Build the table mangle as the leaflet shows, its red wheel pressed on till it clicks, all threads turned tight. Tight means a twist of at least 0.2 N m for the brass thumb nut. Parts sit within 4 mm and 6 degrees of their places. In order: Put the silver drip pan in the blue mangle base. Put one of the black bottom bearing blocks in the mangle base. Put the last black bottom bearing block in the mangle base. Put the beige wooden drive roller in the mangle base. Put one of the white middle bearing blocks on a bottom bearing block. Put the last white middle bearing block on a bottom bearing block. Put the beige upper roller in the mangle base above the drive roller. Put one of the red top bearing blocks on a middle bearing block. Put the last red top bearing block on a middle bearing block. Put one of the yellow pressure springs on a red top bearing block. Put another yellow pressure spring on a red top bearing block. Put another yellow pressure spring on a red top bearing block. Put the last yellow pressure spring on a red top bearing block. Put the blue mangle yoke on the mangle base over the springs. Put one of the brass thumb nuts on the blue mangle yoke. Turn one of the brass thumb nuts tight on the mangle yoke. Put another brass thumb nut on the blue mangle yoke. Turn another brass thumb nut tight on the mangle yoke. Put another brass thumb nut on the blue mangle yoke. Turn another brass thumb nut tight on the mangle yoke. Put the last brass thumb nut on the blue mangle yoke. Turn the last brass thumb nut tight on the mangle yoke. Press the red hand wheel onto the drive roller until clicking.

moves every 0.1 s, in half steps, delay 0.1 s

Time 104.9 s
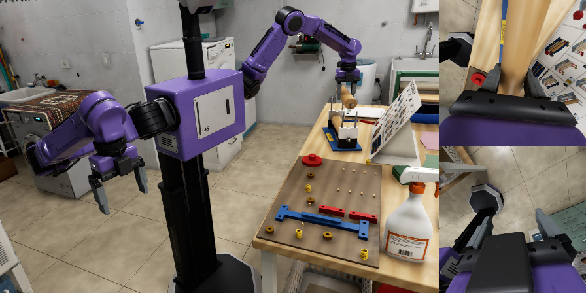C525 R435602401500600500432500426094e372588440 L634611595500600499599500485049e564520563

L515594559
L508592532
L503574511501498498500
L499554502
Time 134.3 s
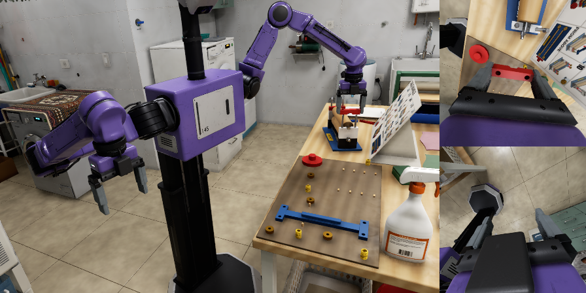C525 R435602401500600500432500426094e372588440 L626613557499600499599501484079e556515571

L536494571503496499500e520512477
L523508545e520512481
L512512523e514508483
L506510510e509504484
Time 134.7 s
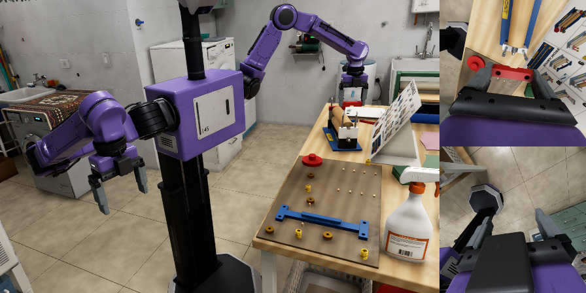C525 R435602401500600500432500426094e372588440 L632611570499600500599501487079e559517567

L503506504e505502487
Le502500492
hold
hold
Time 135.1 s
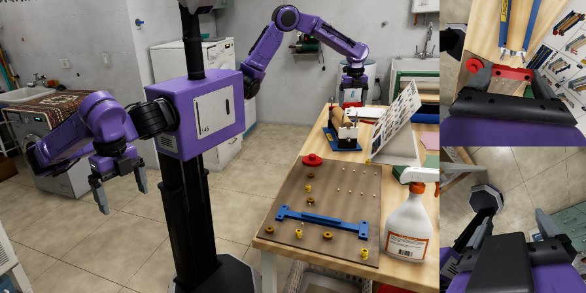C525 R435602401500600500432500426094e372588440 L633612571499600500599501487079e560517565

hold
L500508509
L498516515498500499500
L499522518
L499524513
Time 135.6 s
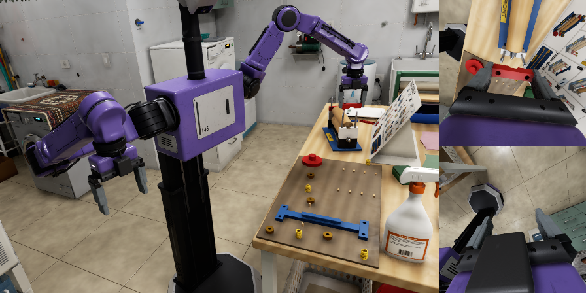C525 R435602401500600500432500426094e372588440 L633614572499600500599501487079e560517566

L501524507
L499524502
L500522500
L500522500
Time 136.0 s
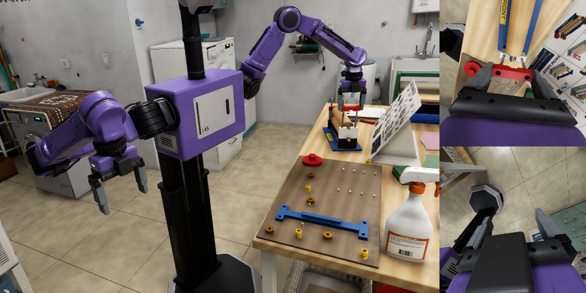C525 R435602401500600500432500426094e372588440 L633618574499600499599500487079e562518567

L500522500
L500522500
L500522500
L500522500
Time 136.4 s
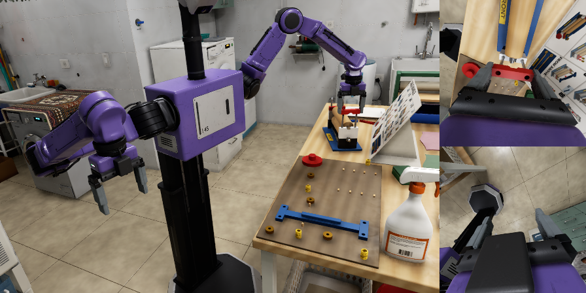C525 R435602401500600500432500426094e372588440 L633621574500600499599500487079e563520567

hold
L500508500
hold
hold
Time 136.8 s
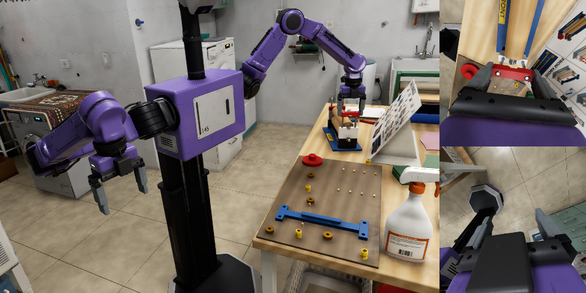C525 R435602401500600500432500426094e372588440 L633624574500600499599500487079e565521567

hold
L500512500
L500524500
L500544500
L500558500
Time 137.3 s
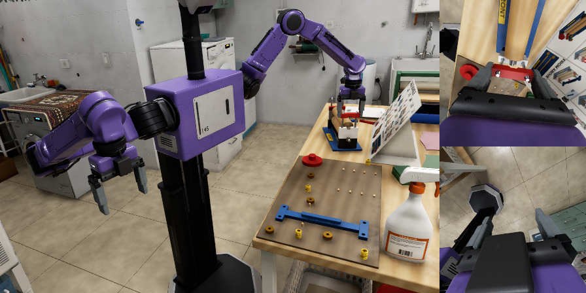C525 R435602401500600500432500426094e372588440 L633626574499600499599500487079e565521567

L500560500
L500552500
L500538500
L500524500
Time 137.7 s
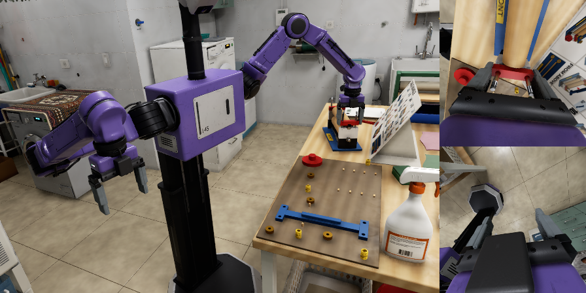C525 R435602401500600500432500426094e372588440 L633635574499600499599501487079e569525568

L500514500
L500506500500500500510
hold
hold
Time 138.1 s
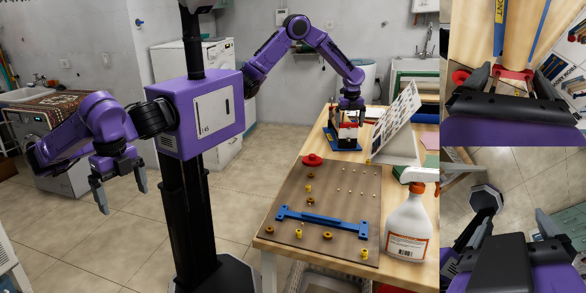C525 R435602401500600500432500426094e372588440 L633637574499600499599500487089e571526568

hold
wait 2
L500482500
L500460500
L500428500e465470492
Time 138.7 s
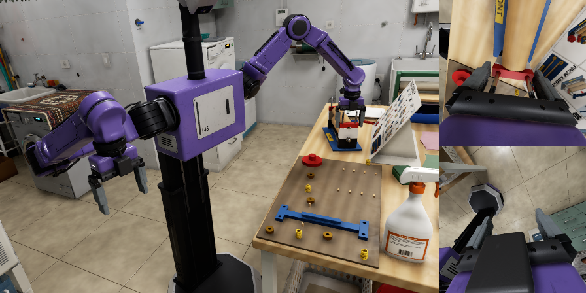C525 R435602401500600500432500426094e372588440 L633636574499600499599501487089e571526568

L497402496500502500500e455460491
L489386483500508500500e443454487
L478384462500514500460
L459410429500522500460
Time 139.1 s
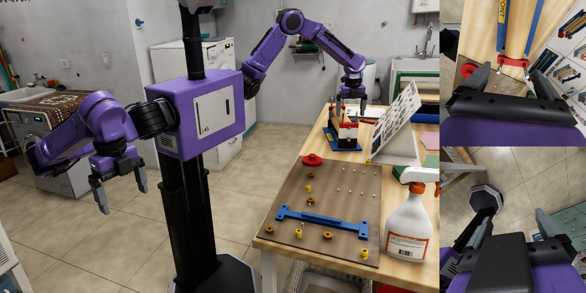C525 R435602401500600500432500426094e372588440 L632621572500600499599500485089e564521567

L443442402502526501460
L431474381502530501480
L424494373502532501500
L418508372499532502500
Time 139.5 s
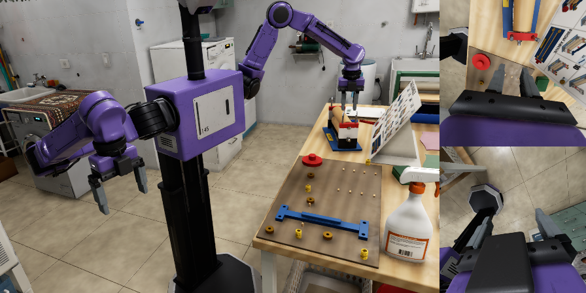C525 R435602401500600500432500426094e372588440 L624612558500600500596500472034e554513562

L414518374499532502500e454482456
L411524377499532502500e456486455
L407530379499532502500e459490454
L406534381499532502500
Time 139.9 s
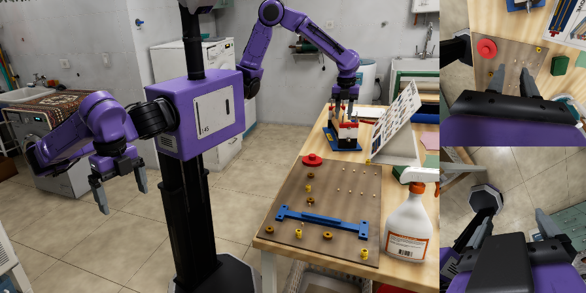C525 R435602401500600500432500426094e372588440 L611614538500600500590500455034e546510555

L404538385499532502500
L402542388500534500500
L400548392498534499500
L399552393497532501500
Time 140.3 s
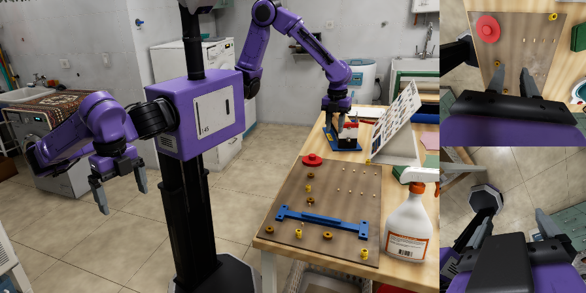C525 R435602401500600500432500426094e372588440 L597620519500600501580500440034e540509548

L397556397497532501500e483512445
L397562401499532502500e484518438
L399570407499532502500e490524432
L404584414499532502500
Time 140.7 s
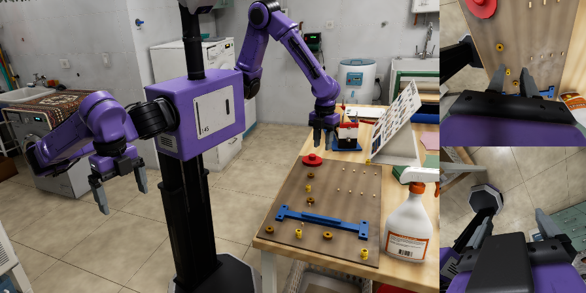C525 R435602401500600500432500426094e372588440 L581629503500600501569500427034e537511539

L415596427497528501500
L440602448497520501500
L464600471
L484582487
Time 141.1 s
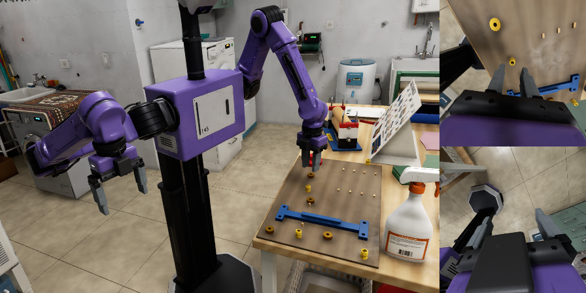C525 R435602401500600500432500426094e372588440 L569643492500600501558500418034e538517528

L493562496
L498538499
L498522499
hold
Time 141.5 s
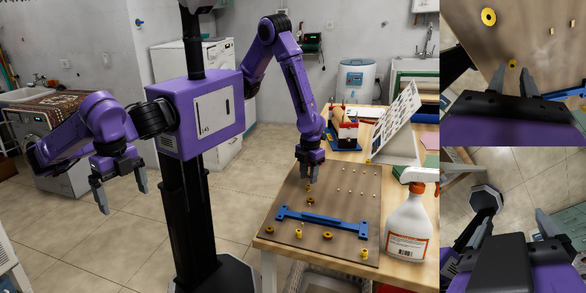C525 R435602401500600500432500426094e372588440 L568653491500600500557500418034e543523521

hold
hold
hold
L499516502
L499530502
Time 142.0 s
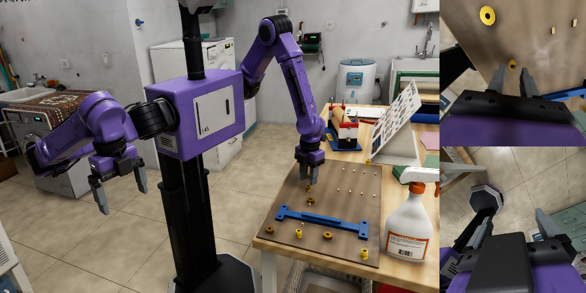C525 R435602401500600500432500426094e372588440 L568654491500600500557500418034e543524521

L499542502502500501500
L500542500
L500536500
L500526500
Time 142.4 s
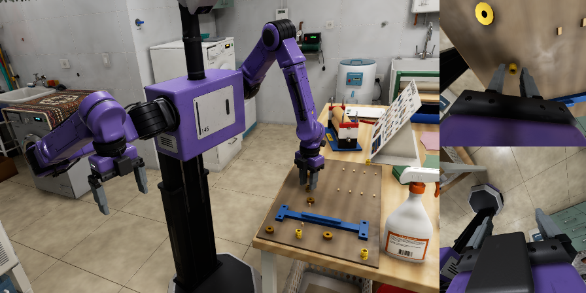C525 R435602401500600500432500426094e372588440 L567660491500600500557501418034e546527518

hold
hold
hold
L500500500500500500475
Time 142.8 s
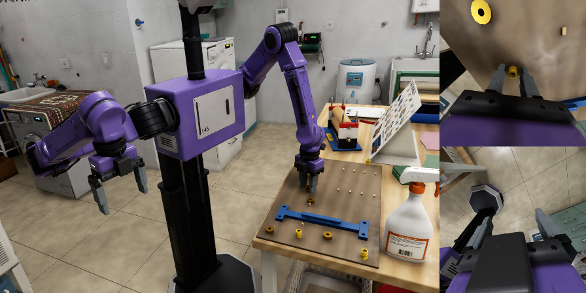C525 R435602401500600500432500426094e372588440 L567662491500600500557501418034e547530516

hold
hold
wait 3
L502482501
L504462505500496500500
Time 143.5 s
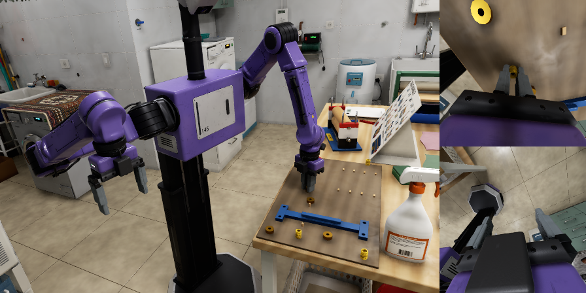C525 R435602401500600500432500426094e372588440 L567662491500600500557501418017e547530516

L515436515500488500500e475456536
L529418530500478500500e474446550
L549410548500472500500e480442564
L567408565500466500500e487444573
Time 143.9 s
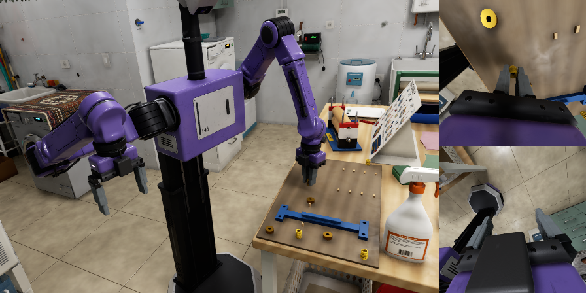C525 R435602401500600500432500426094e372588440 L569654493500600500561500421017e544524521

L578414578500464500500e495452575
L584420588500464500500e499460572
L587428594502464501500e501468567
L587434599502464501500e503476561
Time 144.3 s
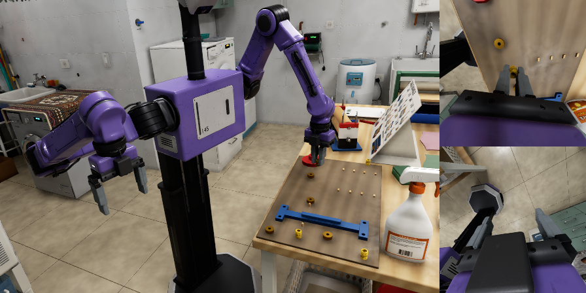C525 R435602401500600500432500426094e372588440 L580640504500600499575500434017e543516533

L588438602502462501500
L587442606503462499500
L588446609503462499500
L586448612503462499500
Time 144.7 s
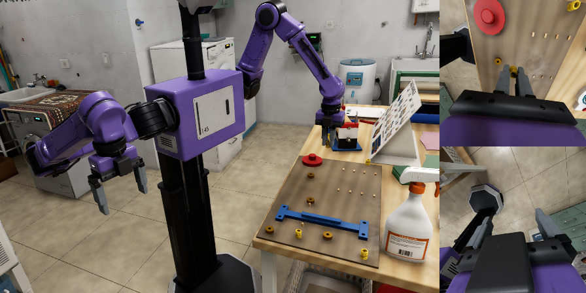C525 R435602401500600500432500426094e372588440 L594630520499600499587500450017e543512543

L585450614501464498500
L582452616501464498500e520498538
L581456618501464498500e523502536
L579458622502462501500e527506533
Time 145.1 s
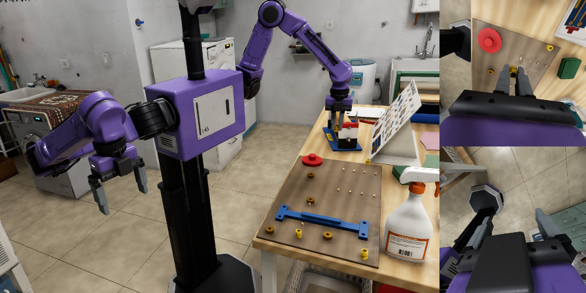C525 R435602401500600500432500426094e372588440 L607622537500600499595500468017e546511551

L576460622502462501500e531510535
L574460626503462499500e534512537
L571462627503464499500e536514534
L568464629503464499500e539518520
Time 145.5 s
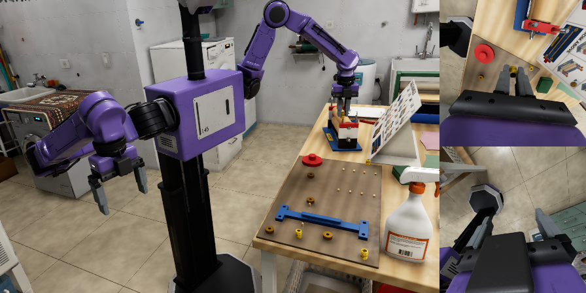C525 R435602401500600500432500426094e372588440 L619615556499600499599501488017e550512557

L565466630503464499500e544524520
L562468631501462498500e546528528
L561470633501462498500e547530542
L558474635500462500500e550534551
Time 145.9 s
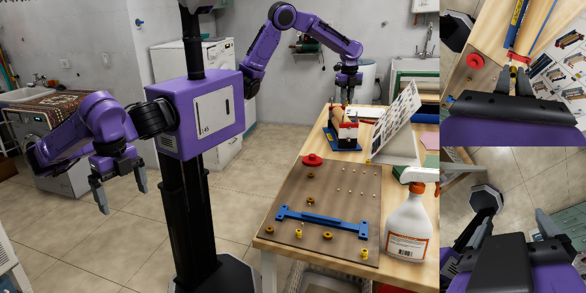C525 R435602401500600500432500426094e372588440 L629610577499600500600501508017e557515561

L554476638500464500500
L551478638501464498500
L548482639503464499500
L546484640503462499500
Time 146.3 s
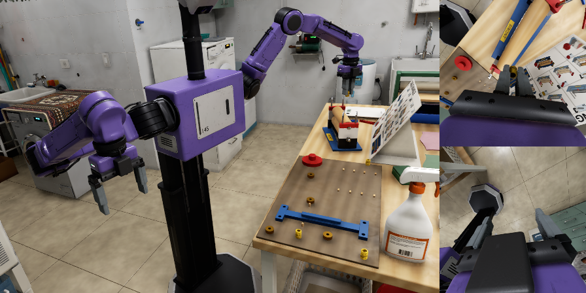C525 R435602401500600500432500426094e372588440 L638605598499600499596501528017e565521570

L543492641503462499500
L538498640501464498500
L533510626501470498500
L526520606500476500500
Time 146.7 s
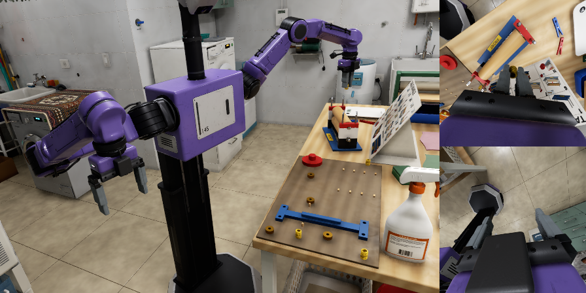C525 R435602401500600500432500426094e372588440 L645603620499600500588501547017e572531583

L517528572
L510530540501492498500
L505526516
L503516504
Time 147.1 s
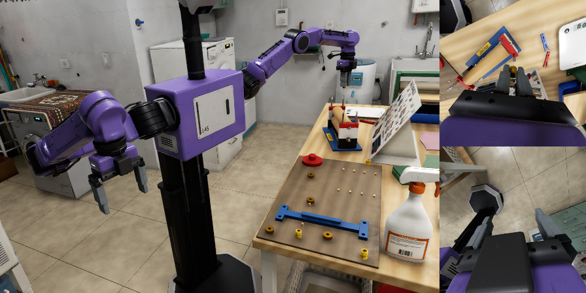C525 R435602402500600500432500426094e372588440 L648607634499600499583501556017e576543592

L500508500
hold
hold
hold
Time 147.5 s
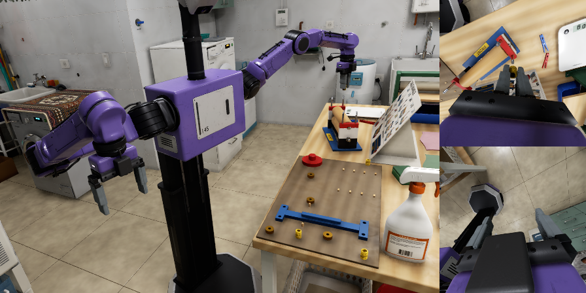C525 R435602401500600500432500426094e372588440 L648609635500600500582500557017e577543592

hold
L500512500
L500524500501500503500
L500532500
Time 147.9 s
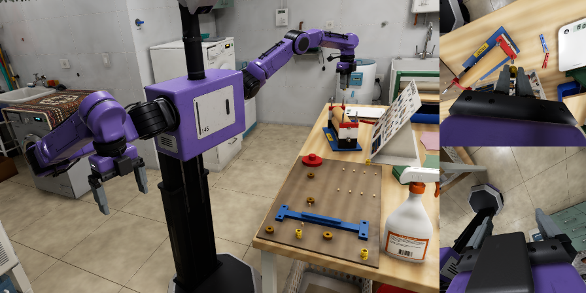C525 R435602401500600500432500426094e372588440 L648610635500600500582500557017e577543592

L500532500
L500528500
L498526499
L498524499
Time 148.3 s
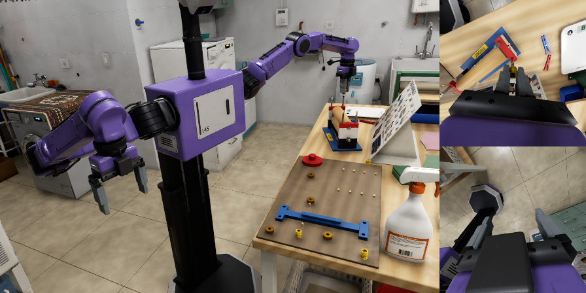C525 R435602401500600500432500426094e372588440 L648615635499600500582501557017e578545592

L498522499
L500522500
L502522501
L500522500
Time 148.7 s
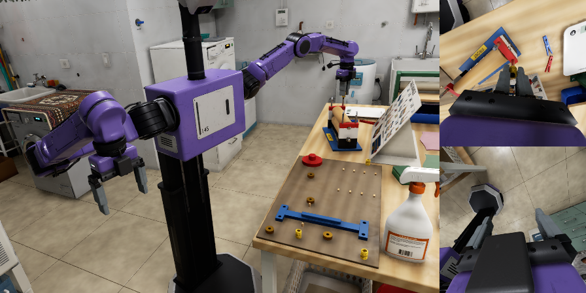C525 R435602401500600500432500426094e372588440 L648619635499600500582501557017e578546592

L499520502
L500514500
L500508500
hold
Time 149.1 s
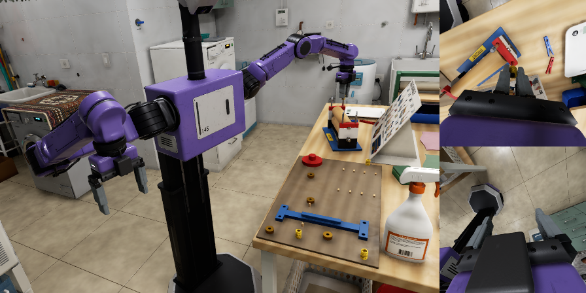C525 R435602401500600500432500426094e372588440 L648622635499600500582501557017e579547592

hold
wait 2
L500512500
L500526500
L500540500
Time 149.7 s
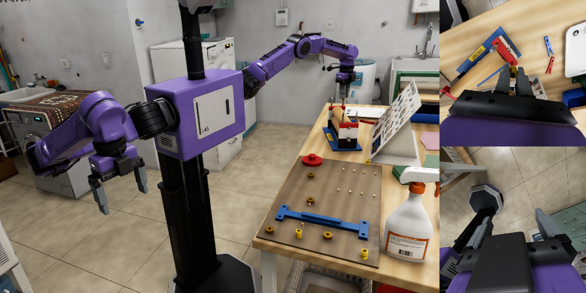C525 R435602401500600500432500426094e372588440 L648623635499600500582501557017e579548593

L500544500
L500536500
L500526500
L500516500
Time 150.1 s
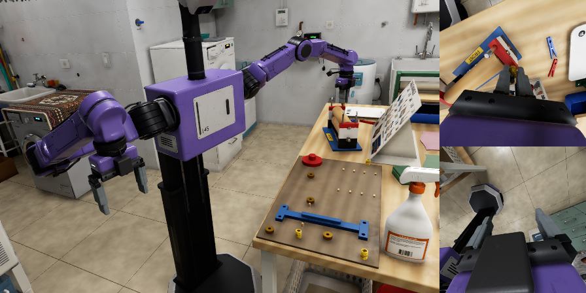C525 R435602401500600500432500426094e372588440 L648629635499600500582501557017e580550593

L498508499500500500510
Le503502495
hold
hold
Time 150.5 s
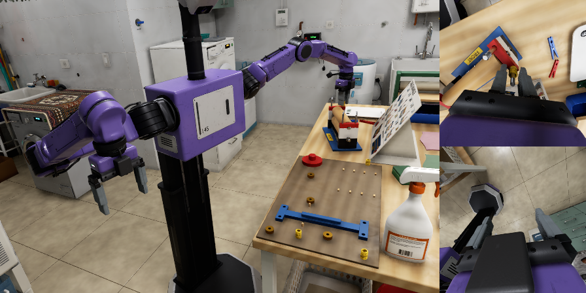C525 R435602401500600500432500426094e372588440 L648631635499600500582501557027e580551593

L500500500
hold
hold
L500482500
L500460500
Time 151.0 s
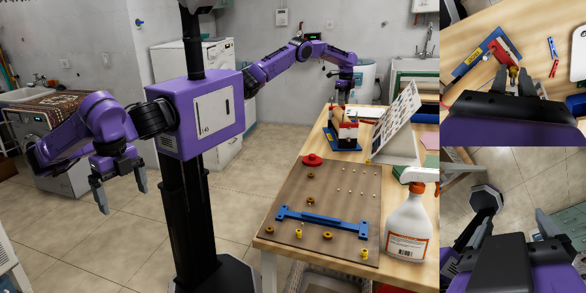C525 R435602401500600500432500426094e372588440 L648631635499600500582501557027e580551592

L500430500
L500404500
L500380500
L499368497500498500500
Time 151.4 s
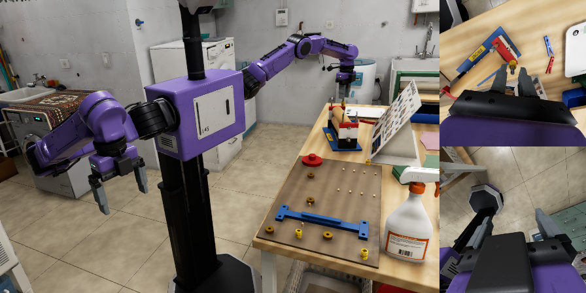C525 R435602401500600500432500426094e372588440 L648620635499600500582501557027e579548592

L499364486500494500500
L495374468500486500507
L491408431500478500500
L488446395500470500500e478426421
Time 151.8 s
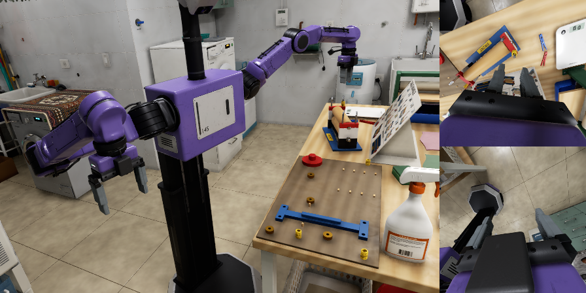C525 R435602401500600500432500426094e372588440 L648599632499600500580501560034e576541591

L486484369500464500500
L485508359499462502500
L484524356499460502500
L483536358499462502500
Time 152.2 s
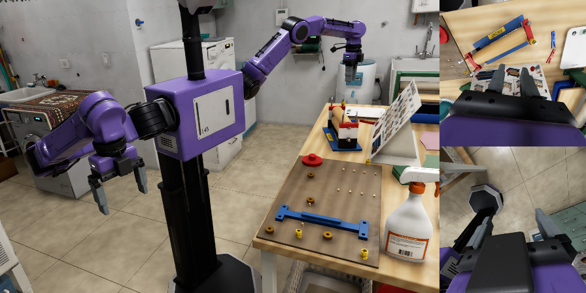C525 R435602401500600500432500426094e372588440 L646596612500600500567500574034e572530578

L485542359500462500500
L484546361500462500500
L485548359500462500500e486492405
L484552361499462502500e488500406
